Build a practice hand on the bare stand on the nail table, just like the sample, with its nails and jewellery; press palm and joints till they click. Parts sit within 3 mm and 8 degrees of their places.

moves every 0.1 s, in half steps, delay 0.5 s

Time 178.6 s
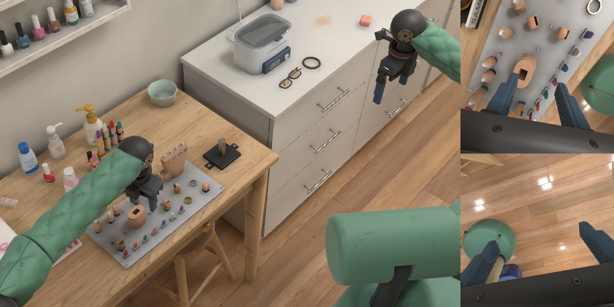C548 R615766550500600500573500568110e716766498 L443810484499600505588504452051e392745365

hold
hold
hold
hold
L500496500
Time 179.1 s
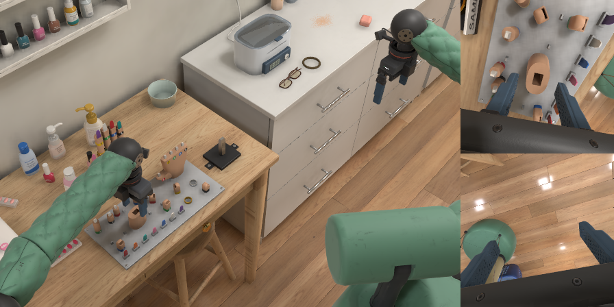C548 R615766550500600500573500568110e716766498 L438815484500600500582500443051e392749367

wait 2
L499498497
hold
L500504496500500500497
L502516496
L501528498
L501538498
L500536496
L500526496e502512510
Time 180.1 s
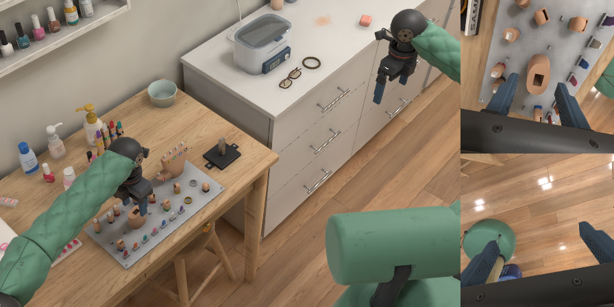C548 R615766550500600500573500568110e716766498 L438815485500600500582501443051e393749367

L499514497
L501506498
hold
hold
L499496497501500498460
